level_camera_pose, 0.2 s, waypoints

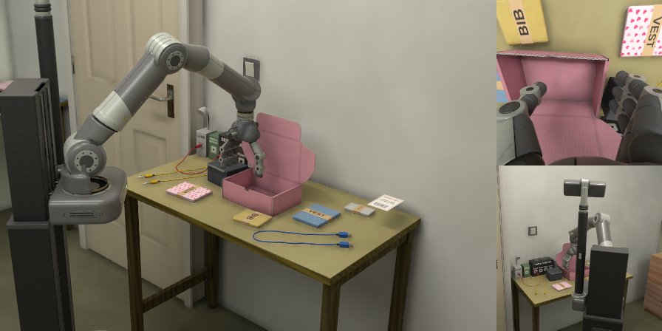R 2 857 2182, 0 100 0, -75 0 66, 120, tips 0 -72 178, 30 72 179, 0 72 179, -30 72 179. Camera 987, 1 37 93, 100 -2 0
R501714796500600500425500566120t500500500i500500500m500500500r500500500

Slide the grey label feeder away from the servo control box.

R501725796500600500424500565130t500495498i500504500m500504500r500504500
